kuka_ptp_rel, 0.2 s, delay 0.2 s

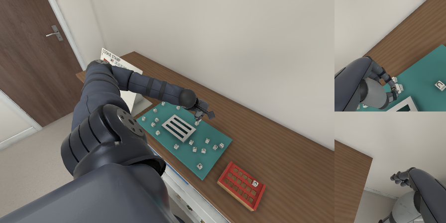R joints 114 52 -75 114 84 -98 61, 485 -198 471, 0 0 -100, 100 0 0, 96, tips 15 -12 123, 21 106 124, 4 106 125, -13 107 122, -28 104 102. L joints 30 80 -52 124 33 -59 70, 462 371 118, 4 2 -100, -97 -22 -4, 2, tips 15 -34 124, 16 -58 126, 7 -45 62, -10 -43 56, -22 -42 51. Torso joints 821. Base. Head 59 47. Camera 91 68 652, 35 58 -73, 85 -52 0

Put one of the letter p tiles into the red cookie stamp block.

R: PTP_REL {A1 -0.03, A2 0.04, A3 -0.01, A4 -0.03, A5 -0.01, A6 0.04, A7 -0.06}
L: PTP_REL {A1 4.37, A2 -4.52, A3 -1.36, A4 -2.34, A5 10.06, A6 2.46, A7 -19.12}
L: GRIP(0.0)
